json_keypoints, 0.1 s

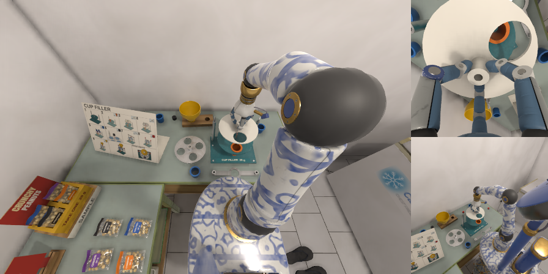R 441 -9 246, 1 0 -100, -37 93 -1, 24, tips 0 -20 146, 16 9 145, -18 10 145. Base. Camera 12 152 756, 57 1 -82, 1 -100 0
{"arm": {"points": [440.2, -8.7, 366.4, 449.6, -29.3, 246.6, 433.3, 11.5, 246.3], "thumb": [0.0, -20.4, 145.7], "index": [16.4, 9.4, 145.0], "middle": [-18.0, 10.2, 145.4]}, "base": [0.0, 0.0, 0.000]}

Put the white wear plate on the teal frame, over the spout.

{"arm": {"points": [439.3, -8.7, 359.2, 447.1, -23.5, 239.5, 436.2, 3.6, 239.0], "thumb": [0.0, 0.6, 134.7], "index": [-3.7, -5.4, 131.9], "middle": [5.1, -6.4, 129.5]}, "base": [0.2, 0.1, 0.000]}
